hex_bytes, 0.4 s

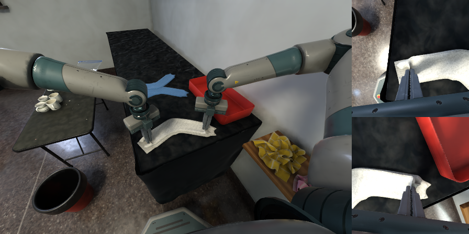R 149 497 413, 0 100 0, 98 0 -20, 2. L -128 496 335, 0 100 0, 75 0 67, 2. Base. Head -14 46. Camera 525, 0 72 70, 100 0 0

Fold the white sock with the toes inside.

7D7818889800800800E747D57E6886800800800DD5800800800800800
